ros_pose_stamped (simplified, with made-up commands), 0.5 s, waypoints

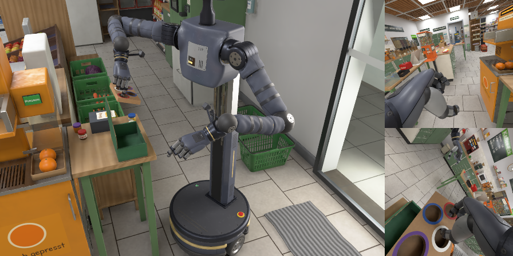R 431 -186 327, 29 -11 -95, 37 93 0, 19, tips 15 23 124, 15 68 125, 7 45 63, -10 42 56, -22 42 51. L 519 282 262, 26 -51 -82, -94 5 -33, 37, tips 15 -11 125, 15 -83 125, 6 -44 75, -10 -40 67, -22 -39 60. Base. Camera 1190 1035 1017, -60 -60 -54, -70 71 -1
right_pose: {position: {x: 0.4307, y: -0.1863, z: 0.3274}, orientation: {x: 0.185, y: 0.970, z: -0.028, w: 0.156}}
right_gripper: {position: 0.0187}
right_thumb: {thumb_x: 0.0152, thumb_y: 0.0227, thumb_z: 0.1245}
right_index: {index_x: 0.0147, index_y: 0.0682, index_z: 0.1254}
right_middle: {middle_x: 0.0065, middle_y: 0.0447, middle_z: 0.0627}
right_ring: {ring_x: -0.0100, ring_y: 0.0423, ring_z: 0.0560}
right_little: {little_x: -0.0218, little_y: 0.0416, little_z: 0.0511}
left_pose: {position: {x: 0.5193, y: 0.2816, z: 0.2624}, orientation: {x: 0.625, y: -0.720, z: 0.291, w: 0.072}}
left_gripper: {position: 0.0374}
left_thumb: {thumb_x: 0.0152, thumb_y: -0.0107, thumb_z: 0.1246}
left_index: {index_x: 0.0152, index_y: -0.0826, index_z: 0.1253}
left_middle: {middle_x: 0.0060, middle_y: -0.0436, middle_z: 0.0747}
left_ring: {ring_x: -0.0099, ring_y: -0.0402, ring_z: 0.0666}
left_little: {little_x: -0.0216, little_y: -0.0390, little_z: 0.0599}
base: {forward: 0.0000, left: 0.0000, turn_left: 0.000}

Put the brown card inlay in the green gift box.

right_pose: {position: {x: 0.4504, y: -0.1990, z: 0.1223}, orientation: {x: 0.210, y: 0.958, z: -0.041, w: 0.189}}
right_gripper: {position: 0.0038}
right_thumb: {thumb_x: 0.0161, thumb_y: 0.0373, thumb_z: 0.1214}
right_index: {index_x: 0.0168, index_y: 0.0542, index_z: 0.1216}
right_middle: {middle_x: 0.0065, middle_y: 0.0447, middle_z: 0.0626}
right_ring: {ring_x: -0.0104, ring_y: 0.0418, ring_z: 0.0565}
right_little: {little_x: -0.0213, little_y: 0.0411, little_z: 0.0514}
left_pose: {position: {x: 0.5196, y: 0.2815, z: 0.2622}, orientation: {x: 0.625, y: -0.720, z: 0.291, w: 0.073}}
left_gripper: {position: 0.0371}
left_thumb: {thumb_x: 0.0153, thumb_y: -0.0103, thumb_z: 0.1246}
left_index: {index_x: 0.0154, index_y: -0.0829, index_z: 0.1252}
left_middle: {middle_x: 0.0060, middle_y: -0.0437, middle_z: 0.0748}
left_ring: {ring_x: -0.0100, ring_y: -0.0406, ring_z: 0.0659}
left_little: {little_x: -0.0210, little_y: -0.0397, little_z: 0.0593}
